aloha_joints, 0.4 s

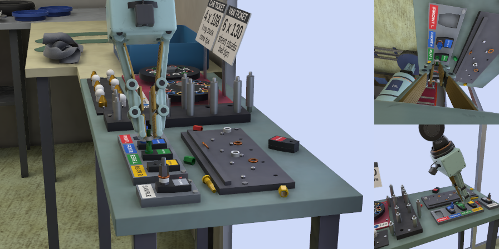R joints 27 44 90 -12 69 159, 647 -391 878, -43 0 -90, 0 -100 0, 15. Torso joints 18. Camera -410 -229 1208, 93 -20 -29, -21 -98 0
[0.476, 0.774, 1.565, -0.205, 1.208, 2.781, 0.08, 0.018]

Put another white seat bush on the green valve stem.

[0.475, 0.780, 1.575, -0.211, 1.185, 2.790, 0.07, 0.018]
